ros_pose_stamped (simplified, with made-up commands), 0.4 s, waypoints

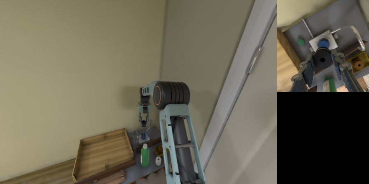R 614 -20 214, 7 -1 -100, -3 -100 0, 37. Base. Camera 11 121 740, 91 -14 -38, -15 -99 0
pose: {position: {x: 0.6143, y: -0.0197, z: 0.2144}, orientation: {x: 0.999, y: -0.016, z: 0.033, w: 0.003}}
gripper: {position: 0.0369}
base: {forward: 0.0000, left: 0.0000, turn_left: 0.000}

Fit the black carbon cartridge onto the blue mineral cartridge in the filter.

pose: {position: {x: 0.6139, y: -0.0203, z: 0.1782}, orientation: {x: 0.999, y: -0.016, z: 0.029, w: 0.002}}
gripper: {position: 0.0289}
base: {forward: -0.0001, left: -0.0001, turn_left: 0.000}
